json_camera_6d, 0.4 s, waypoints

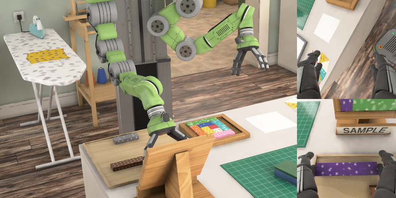R 75 199 1623, 29 92 -26, -92 20 -33, 126, tips 18 -86 139, 18 86 140, -18 87 139, -18 -88 139. L 441 -126 2114, 7 99 -10, -71 11 69, 126, tips 18 74 147, 18 -74 147, -18 -74 147, -18 74 147. Base. Camera 857, -6 -92 -39
{"right": {"position": [0.075, 0.199, 1.623], "rotation": [0.257, -0.337, -0.906, -0.921, 0.197, -0.335], "gripper": 0.126, "thumb": [0.018, -0.086, 0.139], "index": [0.018, 0.086, 0.140], "middle": [-0.018, 0.087, 0.139], "ring": [-0.018, -0.088, 0.139]}, "left": {"position": [0.441, -0.126, 2.114], "rotation": [-0.697, -0.025, -0.717, -0.714, 0.115, 0.691], "gripper": 0.126, "thumb": [0.018, 0.074, 0.147], "index": [0.018, -0.074, 0.147], "middle": [-0.018, -0.074, 0.147], "ring": [-0.018, 0.074, 0.147]}, "base": [0.000, 0.000, 0.000]}

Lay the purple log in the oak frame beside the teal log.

{"right": {"position": [0.102, 0.163, 1.640], "rotation": [0.407, -0.379, -0.831, -0.812, 0.267, -0.519], "gripper": 0.126, "thumb": [0.018, -0.086, 0.139], "index": [0.018, 0.086, 0.139], "middle": [-0.018, 0.081, 0.142], "ring": [-0.018, -0.083, 0.141]}, "left": {"position": [0.441, -0.126, 2.114], "rotation": [-0.697, -0.025, -0.716, -0.714, 0.115, 0.691], "gripper": 0.126, "thumb": [0.018, 0.074, 0.147], "index": [0.018, -0.074, 0.147], "middle": [-0.018, -0.074, 0.147], "ring": [-0.018, 0.074, 0.147]}, "base": [0.000, 0.000, 0.000]}
